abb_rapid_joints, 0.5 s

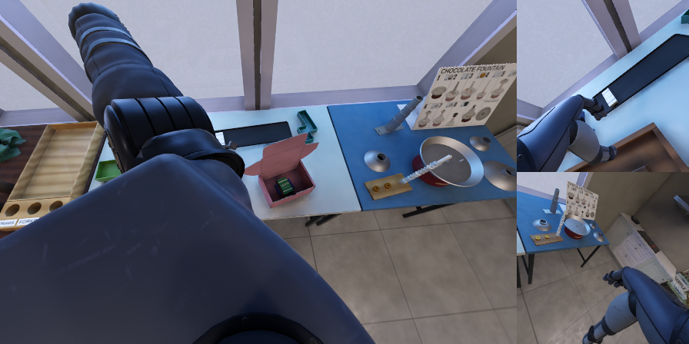R joints 9 134 -42 130 79 -10 43, 378 -440 423, 0 0 -100, 100 0 0, 96, tips 15 -12 123, 21 106 124, 4 106 125, -13 107 122, -28 104 102. L joints -25 91 -55 125 -8 -67 156, 181 482 142, 0 -1 -100, -45 -89 1, 55, tips 14 -11 125, 24 -81 125, 7 -82 125, -10 -40 66, -21 -39 60. Torso joints 896. Base. Head 54 64. Camera 87 49 805, 26 35 -90, 81 -59 0
T_ROB_R: MoveAbsJ [9.1,133.7,-41.8,130.1,78.9,-9.6,42.7], vmax, fine, tool0;
T_ROB_R: g_MoveTo 96.0;
T_ROB_R: Set_thumb [14.9,-12.0,123.1];
T_ROB_R: Set_index [21.1,105.6,124.2];
T_ROB_R: Set_middle [3.9,106.3,125.3];
T_ROB_R: Set_ring [-12.6,106.7,121.6];
T_ROB_R: Set_little [-28.2,104.3,102.2];
T_ROB_L: MoveAbsJ [-25.0,91.0,-55.3,125.0,-8.0,-66.9,156.2], vmax, fine, tool0;
T_ROB_L: g_MoveTo 55.3;
T_ROB_L: Set_thumb [14.5,-11.3,124.7];
T_ROB_L: Set_index [24.2,-81.3,125.2];
T_ROB_L: Set_middle [6.5,-81.9,125.3];
T_ROB_L: Set_ring [-9.9,-39.9,65.8];
T_ROB_L: Set_little [-21.5,-38.9,59.5];
Set_torso [895.5];
Set_base [0.0,0.0,0.0];
Set_head [53.7,64.2];

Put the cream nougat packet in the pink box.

T_ROB_L: MoveAbsJ [-13.9,84.3,-45.2,105.4,32.1,-68.4,154.7], vmax, fine, tool0;
T_ROB_L: g_MoveTo 55.4;
T_ROB_L: Set_thumb [14.6,-11.4,124.7];
T_ROB_L: Set_index [24.2,-81.5,125.2];
T_ROB_L: Set_middle [6.5,-81.1,125.3];
T_ROB_L: Set_ring [-9.9,-39.9,65.7];
T_ROB_L: Set_little [-21.3,-38.8,59.6];
Set_base [-0.1,0.0,0.0];
